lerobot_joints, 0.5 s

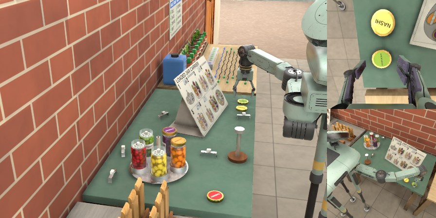R joints 95 98 -88 48 -86 97 -136, 445 -644 47, 0 0 -100, 100 -1 0, 80. Torso joints 617. Base. Camera 423 1407 848, 21 -89 -40, -98 -22 -1
{"j1.pos": 95.5, "j2.pos": 97.9, "j3.pos": -87.8, "j4.pos": 48.1, "j5.pos": -85.8, "j6.pos": 96.8, "j7.pos": -136.5, "grip.pos": 66, "t1.pos": 617.4, "forward.pos": 0.0, "left.pos": 0.0, "turn_left.pos": 0.0}

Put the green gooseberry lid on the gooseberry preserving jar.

{"j1.pos": 96.2, "j2.pos": 95.8, "j3.pos": -88.7, "j4.pos": 49.9, "j5.pos": -86.6, "j6.pos": 94.6, "j7.pos": -135.6, "grip.pos": 60, "t1.pos": 617.4, "forward.pos": 0.0, "left.pos": -0.1, "turn_left.pos": 0.0}
